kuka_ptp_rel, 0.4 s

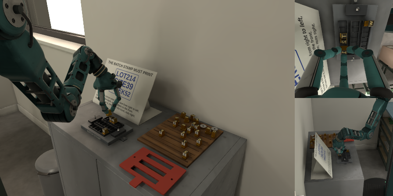R joints -51 25 94 -41 -104 -133, 401 275 971, -5 -16 -99, -96 26 0, 14, tips 0 -16 153, 15 9 152, -10 6 151. Torso joints 763. Base. Camera 89 -520 1426, 49 76 -43, 84 -54 0

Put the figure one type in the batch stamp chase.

PTP_REL {A1 -0.23, A2 -2.43, A3 0.24, A4 0.08, A5 2.91, A6 2.60}
GRIP(0.0)
